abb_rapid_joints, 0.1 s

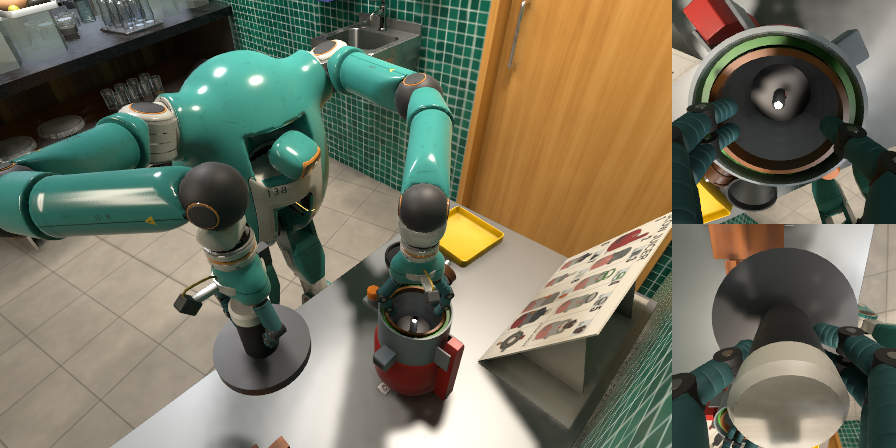R joints 95 73 -70 93 103 -97 -144, 476 -290 321, 0 0 -100, -99 -10 0, 43, tips 0 -29 145, 12 30 146, -12 30 146. L joints 103 18 -88 52 -76 82 -71, 546 -24 197, 0 1 -100, -56 -83 0, 66, tips 0 38 146, 12 -44 148, -12 -45 148. Torso joints 486. Base. Camera 827 -401 802, -60 46 -65, 64 76 -6
T_ROB_R: MoveAbsJ [94.8,73.0,-70.4,93.4,103.3,-96.5,-143.6], vmax, fine, tool0;
T_ROB_R: g_MoveTo 42.6;
T_ROB_R: Set_thumb [0.0,-29.5,144.7];
T_ROB_R: Set_index [11.5,30.1,146.4];
T_ROB_R: Set_middle [-11.5,30.4,146.4];
T_ROB_L: MoveAbsJ [103.0,18.4,-87.9,51.8,-76.3,82.4,-71.3], vmax, fine, tool0;
T_ROB_L: g_MoveTo 65.5;
T_ROB_L: Set_thumb [0.0,38.0,145.6];
T_ROB_L: Set_index [11.5,-44.5,147.8];
T_ROB_L: Set_middle [-11.5,-44.8,148.1];
Set_torso [485.8];
Set_base [0.0,0.0,0.0];

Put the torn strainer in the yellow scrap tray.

T_ROB_R: MoveAbsJ [95.0,73.2,-70.3,93.3,103.4,-96.7,-143.7], vmax, fine, tool0;
T_ROB_R: g_MoveTo 27.9;
T_ROB_R: Set_thumb [0.0,4.0,131.0];
T_ROB_R: Set_index [11.5,2.1,136.5];
T_ROB_R: Set_middle [-11.5,2.7,137.4];
T_ROB_L: MoveAbsJ [102.8,18.0,-88.0,51.5,-76.3,82.1,-71.3], vmax, fine, tool0;
T_ROB_L: g_MoveTo 126.1;
T_ROB_L: Set_thumb [0.0,85.8,135.0];
T_ROB_L: Set_index [11.5,-80.5,138.8];
T_ROB_L: Set_middle [-11.5,-79.8,139.1];
